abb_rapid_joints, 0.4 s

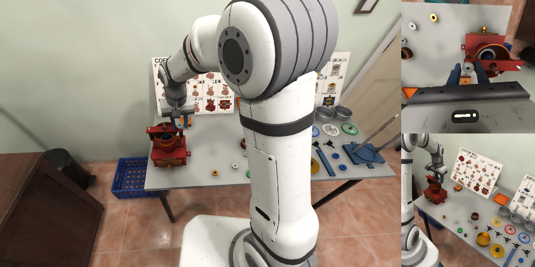R joints -35 20 109 0 51 -160, 459 275 208, 0 0 -100, -25 97 0, 33. Torso joints 485. Base. Camera 0 156 731, 63 5 -78, 8 -100 0
MoveAbsJ [-34.6,20.4,109.1,0.0,50.6,-160.2], vmax, fine, tool0;
g_MoveTo 33.1;
Set_torso [485.2];
Set_base [0.0,0.0,0.0];

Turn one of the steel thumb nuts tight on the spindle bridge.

MoveAbsJ [-34.6,20.4,109.1,0.0,50.6,-167.2], vmax, fine, tool0;
g_MoveTo 15.1;
Set_base [-0.1,0.0,0.0];
